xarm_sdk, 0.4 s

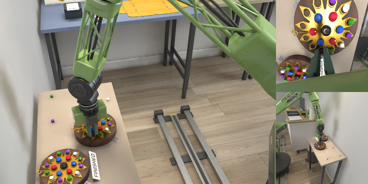R 781 36 39, 0 0 -100, -72 -69 0, 11. Camera 370 680 839, 27 -73 -63, -94 -34 0
arm.set_servo_cartesian([781.1, 36.5, 39.2, -180.0, 0.0, -46.1])
arm.set_gripper_position(92)

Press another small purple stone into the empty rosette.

arm.set_servo_cartesian([781.1, 36.6, 27.7, -180.0, 0.0, -46.1])
arm.set_gripper_position(2)
